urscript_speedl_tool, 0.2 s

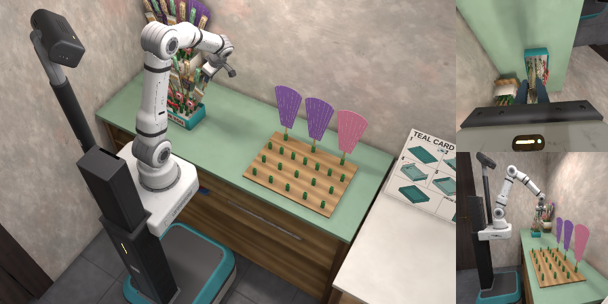R -149 1251 1410, -32 91 25, -60 0 -80, 17. Base. Camera 1566, -4 78 63, 100 5 0

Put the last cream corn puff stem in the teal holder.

speedl(in_tool([0.000, 0.001, 0.025, 0.00, 0.00, 0.00]), a=5)
rq_move(231)
set_base([0.000, 0.000, 0.00])
